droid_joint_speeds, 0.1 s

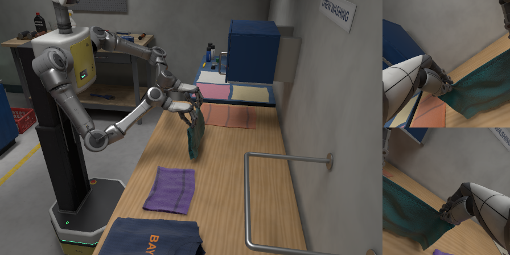R joints 29 20 -36 106 -11 -73 50, 706 -125 1016, 41 -1 -91, 91 -1 41, 0, tips 17 40 135, 25 53 136, 6 54 135, -11 52 132. L joints 57 41 -78 107 0 -74 94, 707 82 1016, 42 -1 -91, -91 1 -42, 0, tips 17 -43 135, 27 -55 136, 6 -57 136, -12 -52 132. Torso joints 825. Base. Camera 877 -1391 1749, -12 85 -51, 99 14 1

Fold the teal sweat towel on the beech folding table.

[0.04, -0.01, 0.01, -0.10, -0.01, 0.09, 0.01, 1.00, 0.000, 0.000, 0.000, 0.000, 0.000, 0.000, 0.000, 0.000, 0.000, 0.000, 0.000, 0.000, 0.00, -0.04, 0.02, -0.10, -0.04, 0.02, 0.02, 1.00, 0.000, 0.000, 0.000, 0.000, 0.000, 0.000, 0.000, 0.000, 0.000, 0.000, 0.000, 0.000, 0.000, 0.000, 0.000, 0.00]
